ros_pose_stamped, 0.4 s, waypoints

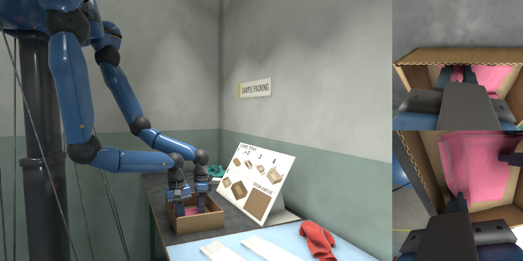R 405 -68 31, 11 3 -99, 98 18 11, 4. L 497 29 21, 0 0 -100, 1 -100 0, 29. Base. Camera 368 -959 462, 11 99 -10, 99 -11 -1
right_pose: {position: {x: 0.4048, y: -0.0676, z: 0.0308}, orientation: {x: 0.640, y: 0.766, z: 0.043, w: 0.032}}
right_gripper: {position: 0.0038}
left_pose: {position: {x: 0.4969, y: 0.0287, z: 0.0213}, orientation: {x: 1.000, y: 0.006, z: -0.001, w: 0.001}}
left_gripper: {position: 0.0288}
base: {forward: 0.0000, left: 0.0000, turn_left: 0.000}

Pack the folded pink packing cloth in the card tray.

right_gripper: {position: 0.0040}
left_pose: {position: {x: 0.4965, y: 0.0311, z: 0.0215}, orientation: {x: 1.000, y: 0.007, z: 0.000, w: 0.001}}
left_gripper: {position: 0.0178}
base: {forward: 0.0000, left: 0.0001, turn_left: 0.000}
